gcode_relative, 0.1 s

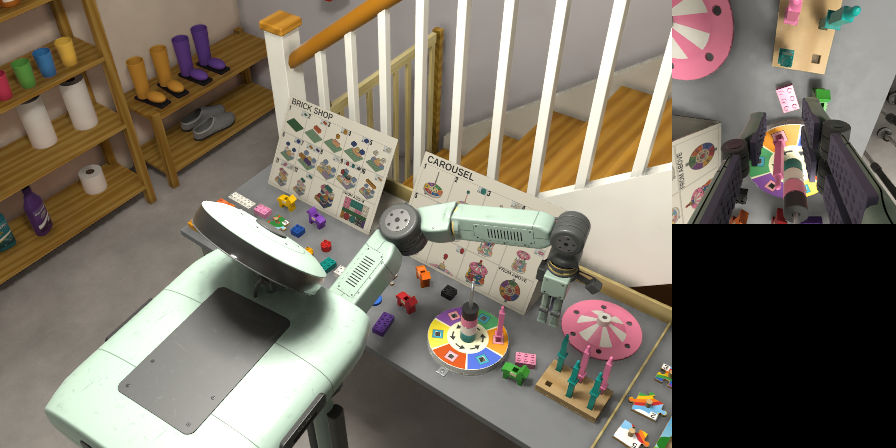R 629 -387 202, 0 1 -100, -100 -5 0, 30. Base. Camera -459 -635 1448, 59 45 -67, 56 -82 -6

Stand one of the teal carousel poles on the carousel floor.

G91 G1 X-0.1 Y-13.7 Z-4.8 A0.1 B0.1 C-2.3 S30.0
